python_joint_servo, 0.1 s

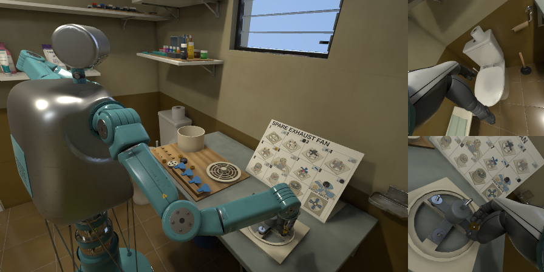R joints 0 51 32 76 61 -65 -26, 396 -649 43, -1 0 -100, 99 -14 -1, 21, tips 16 30 124, 24 65 125, 7 67 125. L joints 28 112 -45 136 45 -48 86, 365 446 156, 0 0 -100, -91 -42 0, 96, tips 15 12 123, 21 -106 124, 4 -106 125. Torso joints 317. Base. Camera -194 -767 627, 69 59 -42, 66 -75 4
right.servo_j([0.004, 0.892, 0.563, 1.318, 1.071, -1.138, -0.452])
right.gripper.move(0.021)
right.move_thumb(0.016, 0.030, 0.124)
right.move_index(0.024, 0.065, 0.125)
right.move_middle(0.007, 0.067, 0.125)
left.servo_j([0.489, 1.949, -0.783, 2.375, 0.791, -0.845, 1.495])
left.gripper.move(0.096)
left.move_thumb(0.015, 0.012, 0.123)
left.move_index(0.021, -0.106, 0.124)
left.move_middle(0.004, -0.106, 0.125)
torso.move(0.317)
base.move(0.000, 0.000, 0.000)

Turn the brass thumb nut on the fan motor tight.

right.servo_j([0.191, 0.990, 0.427, 1.012, 1.363, -1.277, -1.034])
right.gripper.move(0.020)
right.move_index(0.024, 0.062, 0.125)
right.move_middle(0.007, 0.068, 0.125)
left.servo_j([0.488, 1.948, -0.780, 2.374, 0.792, -0.847, 1.494])
